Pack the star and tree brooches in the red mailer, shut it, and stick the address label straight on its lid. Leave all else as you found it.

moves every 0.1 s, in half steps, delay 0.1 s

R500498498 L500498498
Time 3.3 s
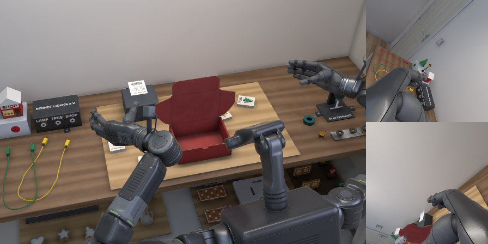C543 R588718544400496491491513599096t515488623i521606624m504606625r487607622l472604602e679784518 L454713495480512597597490521096t515512623i521394624m504394625r487393622l472396602e454737392

R500500498 L500500498
Re502496494
R500500498e508496486 L500500500
Re514490478 Le496480496
Re518488470 Le496476494
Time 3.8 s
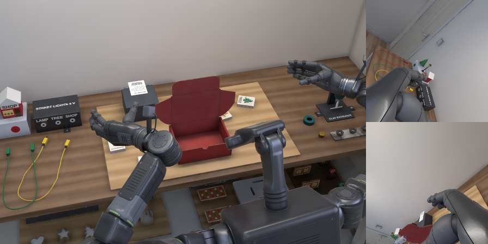C543 R588718544400496491491513599096t515488623i521606624m504606625r487607622l472604602e681784516 L454713495480512597597489521096t515512623i521394624m504394625r487393622l472396602e454735391

R500500500e520482464 L500502498e496472492
Re522478460 Le494466492
R500502500e524474454 Le494462492
Re524470452 Le494456492
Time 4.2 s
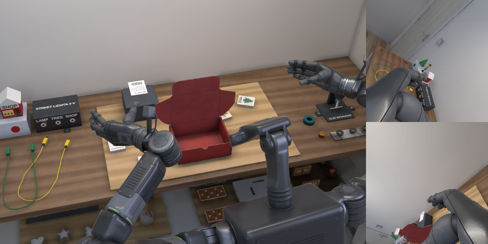C543 R588718544400496491491513599096t515488623i521606624m504606625r487607622l472604602e685779508 L454713495480512597597490521096t515512623i521394624m504394625r487393622l472396602e453729390

Re524468450 Le496454492
Re522464452 Le496452492
Re520462454 Le496450494
Re516464458 Le496448494
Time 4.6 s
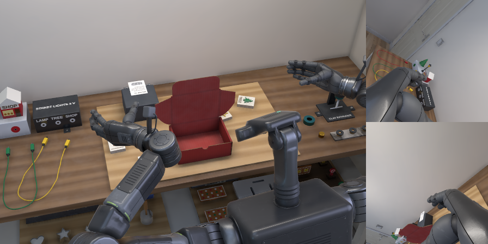C543 R588719544400496491491513599096t515488623i521606624m504606625r487607622l472604602e690773499 L454713495480512597597490521096t515512623i521394624m504394625r487393622l472396602e452720388

R500498498e514466462 Le496450496
Re510470466 Le496452498
Re508472470 L500498498e498454498
R500498498e506476474 Le498456500
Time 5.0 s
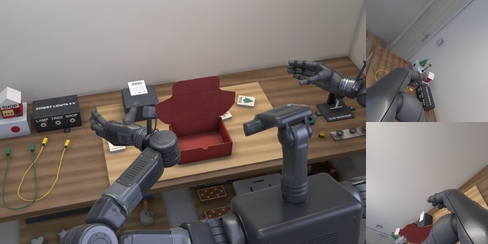C543 R588719544400496491491513599096t515488623i521606624m504606625r487607622l472604602e692767492 L454713495480512597597489521096t515512623i521394624m504394625r487393622l472396602e451711387

Re504480478 Le498460500
Re502482482 L500498498e498466502
R500498498e502486484 Le500470502
R502496498e502488488 L500496498
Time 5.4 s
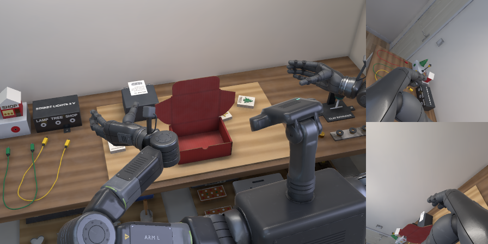C543 R588719543400496491491513599096t515488623i521606624m504606625r487607622l472604602e692763488 L454713495480512597597489521096t515512623i521394624m504394625r487393622l472396602e451704387

Re500492492
hold
hold
hold
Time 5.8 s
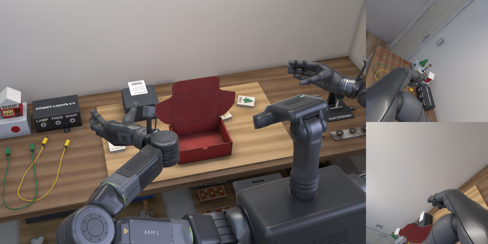C543 R589718543400496491491513599096t515488623i521606624m504606625r487607622l472604602e692762487 L454713495480512597597489521096t515512623i521394624m504394625r487393622l472396602e451701388

Lt501500500i500499500
Lt524485503i501491496m500495499r500499500
Lt552455494i502480490m500483497r499490497l499497498
Lt558426475i505465476m500470490r498479491l496495496
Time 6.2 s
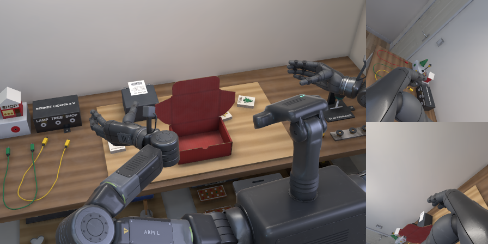C543 R589718543400496491491513599096t515488623i521606624m504606625r487607622l472604602e692762487 L454713495480512597597489521096t528505625i521391623m504391625r487392621l472396602e451701388

Lt530411456i505468475m500463481r496475486l491488490
Lt495425457i503482483m501476486r496474481l489482483
Lt481455473m501487490
Lt483481489m500493494r499490491l496491490
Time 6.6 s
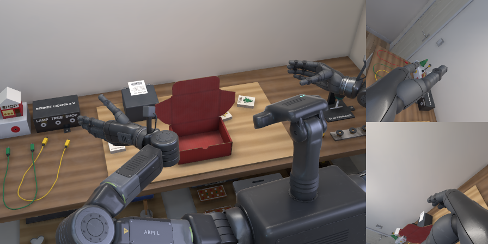C543 R589718543400496491491513599096t515488623i521606624m504606625r487607622l472604602e692762487 L454713495480512597597489521037t571408580i526359600m504353608r483362604l463383592e451701388

Lt489493497i500499499m500494494r499496495
Li500499499l499498497
Ri499500500m500490500r500497501 Lt496499500l499498497
Ri497500500m500466493r500476499l501488505 Li501498498
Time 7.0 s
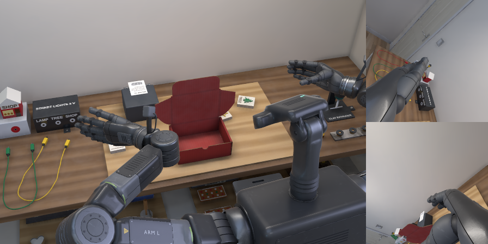C543 R589718543400496491491513599096t515488623i521606624m504606625r487607622l472604602e692762487 L454713495480512597597489521028t556396574i526359600m504347602r482356597l461379588e451701387

Ri495500500m501445471r501442481l504457504 Lt500499500i501497496
Ri495500500m502450457r502440455l507437481
Rm502472461r503461449l506449456 Li500499499
Rm501492479r502489464l503477458 Li500500499
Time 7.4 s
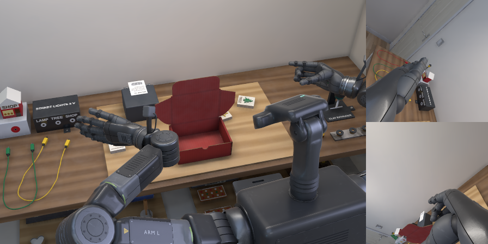C543 R589718543400496491491513599073t515488623i516605624m505547591r489544591l477549597e692762487 L454713495480512597597489521029t556396574i527358599m504347602r482355597l461379588e451701387

Rm501497492l500498475
Rm500500495r500500495l500501494 Li500499498
Rm500500496r500500498l501500498
R498502502500500498500t500505502i500491502l501501497
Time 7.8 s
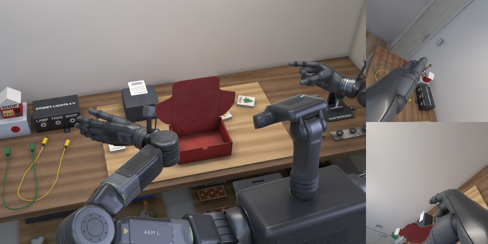C543 R589718543400496491491513599072t515488623i515605624m506543576r490540567l478538563e692762487 L454713495480512597597489521029t556396574i527358598m504347602r482355597l461379588e451701387

R494510510500502492500
R488522524500504482500t500504501
R480536538502504472500t500506500i500498500
R476546548502506464500t500506501i500495501m500500499r500500499
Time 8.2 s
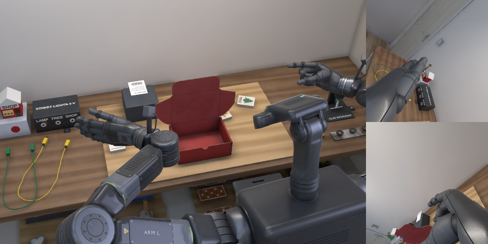C543 R587722547400504493493513599062t515493624i515597626m506543575r490540566l479539560e690761491 L454713495480512597597489521029t556396574i527357597m504347602r482355597l461379588e451701387

R472552552500506460500t500501500i500500499m500500499
R472552552500508458500t500502500i500498500
R472554552502508458500t500508501i500493501m500500498r500501499l500500499
R472554552502508458500t500501500i500502500m500500501r500500501l500499500
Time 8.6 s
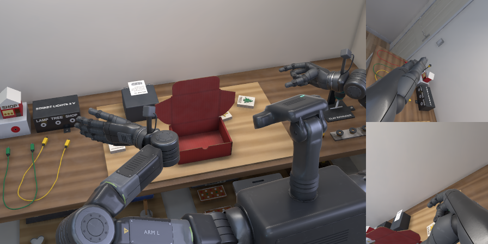C543 R582733557405530497501513599057t515497625i515594625m506543574r490540566l479539559e681762502 L454713495480512597597489521029t556396574i527357597m504347602r482355597l461379588e451701388

R472554552502508460500m500500501r500500501
R470552552500508460500l500500501
R470554552502508458500
R470554554502508458500
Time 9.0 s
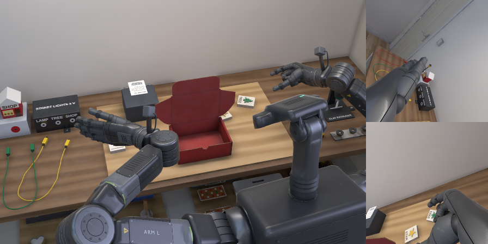C543 R576745568416554501509511599057t515498625i515596625m506543574r490540566l479539560e670761512 L454713495480512597597489521029t556396574i527357597m504347602r482355597l461379588e451701387

R470554554502508458500
R470554554500508460500
R468554552502508460500
R470554550502508460500
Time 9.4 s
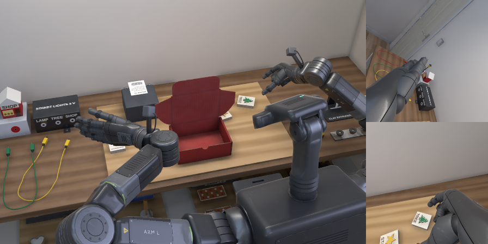C543 R571757579434575505516507598057t515498625i515596625m506544574r490540566l479539560e658759520 L454713495480512597597489521029t556396574i527357597m504347602r482355597l461379588e451701387

R470554550502508460500
R474548546502506464500
R480536534502504474500
R488520520500504484500
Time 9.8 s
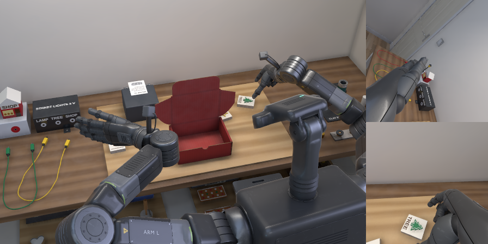C543 R566768588456589509521501598057t515498625i515597625m506544574r490540566l479539560e645757525 L454713495480512597597489521029t556396574i527357597m504347602r482355597l461379588e451701387

R496508508500502492500
hold
hold
hold
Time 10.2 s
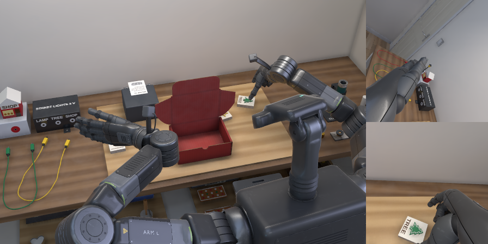C543 R565770590461592509522500597057t515498625i515597625m506544574r490540566l479539560e643756525 L454713495480512597597489521029t556396574i527357597m504347602r482355597l461379588e451702387

hold
hold
R502496498
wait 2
R500508498t500504500i500495500
R496522500t500509500
R490542502i500495500
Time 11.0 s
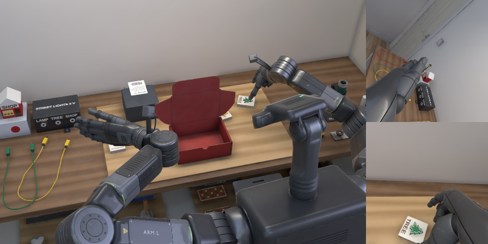C543 R565772590461591509522500597052t516501625i515592625m506544574r490540566l479539560e643757525 L454713495480512597597489521029t556396574i527357597m504347602r482355597l461379588e451702387

R484552504500498500500t500503500i500495500
R484554502t500499500i500499500
R488546502t500506500i500492500m500500499r500500499l500500499
R492532502t499500500i500498500m500500501
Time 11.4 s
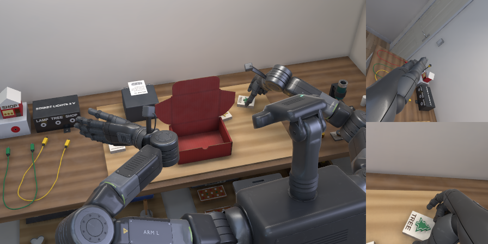C543 R562782591461592508521500598046t516505625i515588626m506544574r490540566l479539560e642761525 L454713495480512597597489521029t556396574i527357597m504347602r482355597l461379588e451702387

R496522500t500503500i500495500m500500499
Rt500499500i500502500m500500501
Rr500500501l500500501
hold
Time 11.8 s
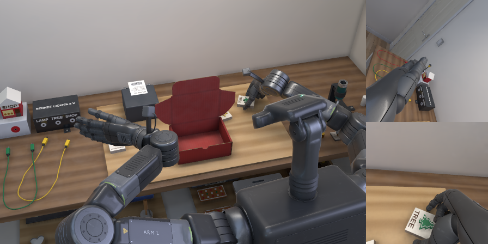C543 R561785591461592509521500598043t515507625i515587626m506543575r490540566l478539560e641762524 L454713495480512597597489521029t556396574i527357597m504347602r482355597l461379588e451702387

hold
Ri500498500
Rt500506500i500492500
Rt500509500i500488500
Rt500509500i500488500
Rt500509500i500495500
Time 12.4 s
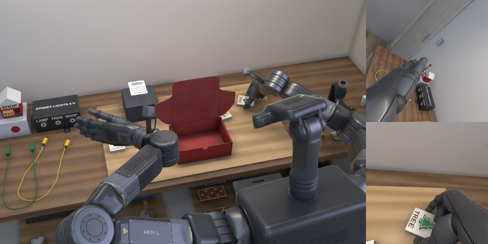C543 R561785591461592509521500598032t515513625i515577626m506544575r490540566l478539560e641762524 L454713495480512597597489521029t556396574i527357597m504347602r482355597l461379588e451702387

Rt500500499m500500499r500500499
Rt500504499i500494499m500500498r500500498l501500498
Rt500508499i501488498m500500497r500500497l501500497
Rt501510499m500500497r500500497
Rt501513499i501487498m500500497r500500497l501500497
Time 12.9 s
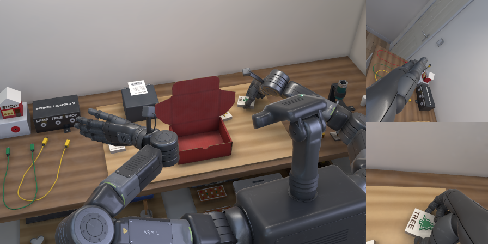C543 R561785591461592509521500598032t515513624i515575625m506544572r490540564l479539557e641762524 L454713495480512597597489521029t556396574i527357597m504347602r482355597l461379588e451702387

Ri501488498m500500497r500500497
Rm500500497r500500497l500500498
Rm500500497r500500497l500500498
R502496498
R502492498m500500497r500501497l500501498
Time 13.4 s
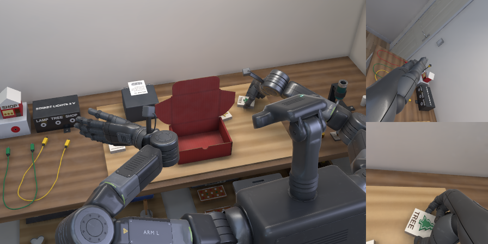C543 R561785591461592509521500598031t515513625i515575625m506544568r491540560l479539554e641762524 L454713495480512597597489521029t556396574i527357597m504347602r482355597l461379588e451702387

R504482494
R504472484500498500500m500500497l500501498
R500466462500496500500
R494464436498494500500m500501498r499501499
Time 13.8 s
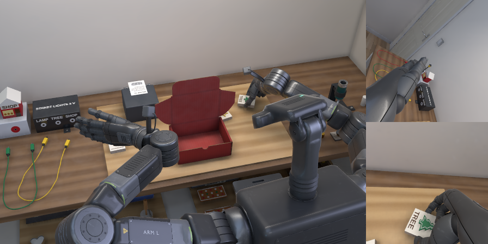C543 R561781589461592508521500598031t515513625i515575625m506544565r491541557l479541552e642761525 L454713495480512597597489521029t556396574i527357597m504347602r482355597l461379588e451702387

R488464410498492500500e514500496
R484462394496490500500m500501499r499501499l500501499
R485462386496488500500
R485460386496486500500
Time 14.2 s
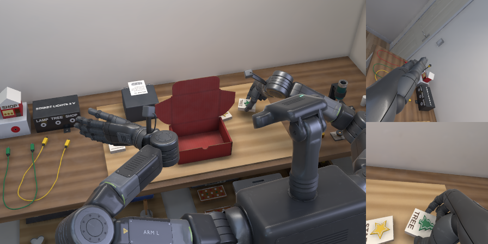C543 R559775572460592505515501599032t515513625i515575625m506545563r490542557l478541551e645760524 L454713495480512597597489521029t556396574i527357597m504347602r482355597l461379588e451701387

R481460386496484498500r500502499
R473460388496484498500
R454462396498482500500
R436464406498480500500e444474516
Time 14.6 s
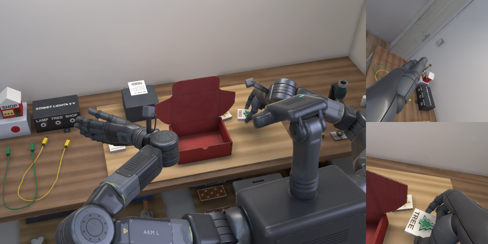C543 R554767550461592500506503600032t515513625i515575625m506545563r490543556l478542551e642757525 L454713495480512597597489521029t556396574i527357597m504347602r482355597l461379588e451701387

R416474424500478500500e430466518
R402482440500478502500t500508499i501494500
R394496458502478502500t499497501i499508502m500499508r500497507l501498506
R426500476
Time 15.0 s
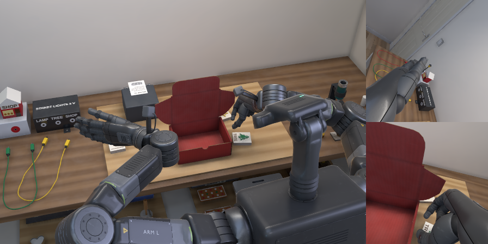C543 R538763536461592494492503600011t516527623i516562624m506545563r490543556l478542551e627752528 L453713495480512597597489521029t556396574i527357597m504347602r482355597l461379588e451701388

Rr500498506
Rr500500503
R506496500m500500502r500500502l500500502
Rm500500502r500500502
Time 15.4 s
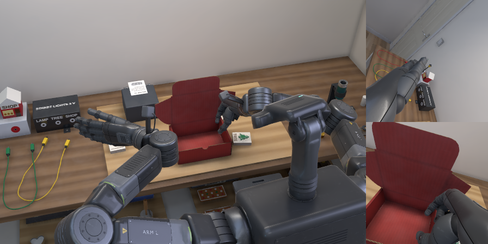C543 R531764534461592493488502599021t515522625i515572625m506544571r490541563l479540557e623752528 L454713495480512597597489521029t556396574i527357597m504347602r482355597l461379588e451701387

Rm500500502r500500502l500500502
R506498500t500497500i500503500m500500502r500500502
R520500502500502500500t500491500i500509500m500500502
R542502508500506500500t500486500i500514500
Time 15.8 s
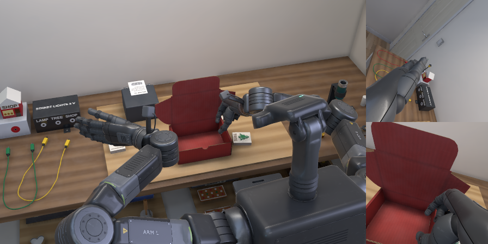C543 R531764534461592493488502599023t515521625i515574625m506544573r490540566l478539559e624752528 L453713495480512597597489521029t556396574i527357597m504347602r482355597l461379588e451701387

R570510514502510502500t500483500i500517500
R592518520502512502500t500485500i500514500
R598526524502512502500
R588526526502510500500
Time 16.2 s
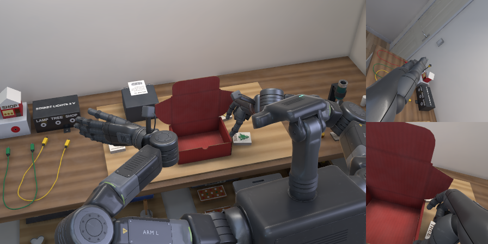C543 R545766538459591497494501600051t515502625i515593626m506544574r490540566l479540559e640755526 L454713495480512597597489521029t556396574i527357597m504347602r482355597l461379588e451701387

R564520524
R538512518500504500500
R516506508500502500500
hold
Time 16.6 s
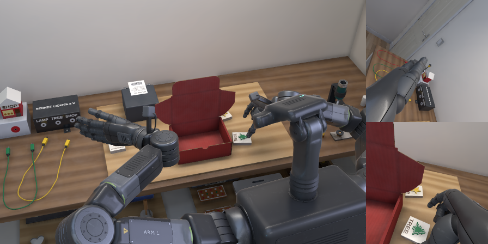C543 R556770542459591499498500600055t515499625i515594626m506544574r490540566l479540559e649757523 L454713495480512597597489521029t556396574i527357597m504347602r482355597l461379588e451701387

hold
hold
R500508498t500503500i500497500
R496522498t500504500i500496500
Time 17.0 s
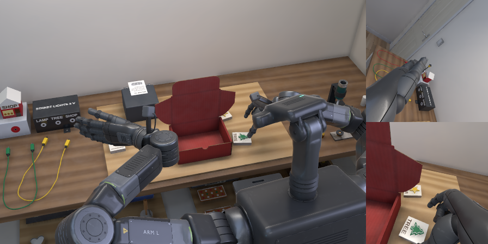C543 R556771542459591499498500600054t515500625i515594626m506544574r490540566l479540559e649757523 L454713495480512597597489521029t556396574i527357597m504347602r482355597l461379588e451701387

R490542498500502500500i500496500
R486552498t500504500i500496500
R486554496i500496500
R488546496t500501500i500501500
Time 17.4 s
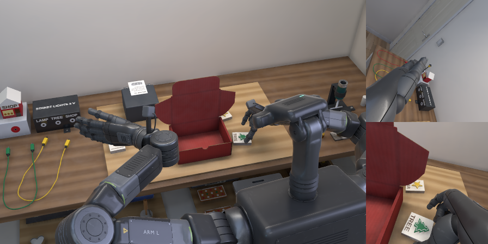C543 R553780542460591500499500600046t515505625i515588626m506544574r490540566l479540559e648762523 L454713495480512597597489521029t556396574i527357597m504347602r482355597l461379588e451701388

R492534498t500504500i500496500m500500499r500500499
R496520498t500501500i500499500m500500501r500499500
R500508498t500501500i500498500m499500500r500499500
R502502498t500506500i500494500m500500499r500500499l500500499
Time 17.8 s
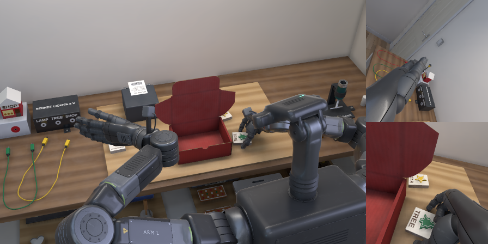C543 R552785542459591500499500600043t515507625i515586626m506544574r490540566l479540559e647765522 L454713495480512597597489521029t556396574i527357597m504347602r482355597l461379588e451701387

Rt501500500i500499500m500500499r500501500l500499500
Rt500500499i500502500m501500500
Rt500499500m500500501r500500501
Rt500504500i500495500
Rt500510500i500489500
Rt500512500
